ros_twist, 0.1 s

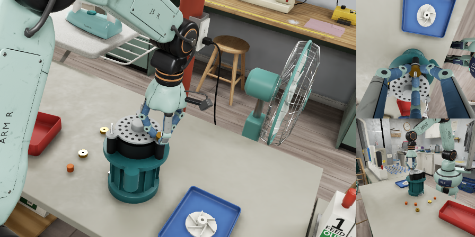R 375 -230 213, 1 0 -100, -70 72 -1, 20, tips 0 -19 146, 15 10 146, -15 9 146. Base. Camera -286 -227 733, 82 -4 -58, 4 -99 13

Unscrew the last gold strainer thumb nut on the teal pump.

twist: {linear: {x: 0.000, y: 0.000, z: 0.000}, angular: {x: 0.01, y: 0.01, z: -0.13}}
gripper: {position: 0.006}
thumb: {thumb_x: 0.000, thumb_y: -0.013, thumb_z: 0.008}
index: {index_x: 0.010, index_y: 0.040, index_z: 0.020}
middle: {middle_x: -0.037, middle_y: 0.010, middle_z: 0.026}
cmd_vel: {linear: {x: 0.000, y: 0.000}, angular: {z: 0.00}}
